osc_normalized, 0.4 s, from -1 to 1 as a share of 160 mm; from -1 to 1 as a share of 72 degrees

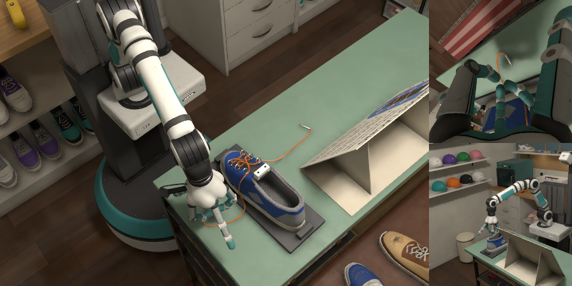R 622 -133 58, 14 3 -99, -1 100 3, 12, tips 0 -14 132, 111 -35 131, 9 11 133, -8 12 132, -111 -36 131. Base. Camera 1087 -420 1114, -48 33 -81, 66 75 -8

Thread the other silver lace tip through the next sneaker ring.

[-0.001, -0.017, -0.059, -0.009, 0.022, 0.000, 0.84, 0.000, 0.000, 0.000, 0.000, 0.000, 0.000, 0.000, 0.000, 0.000, 0.000, 0.000, 0.000, 0.000, 0.000, 0.000, 0.000, 0.000, 0.000]
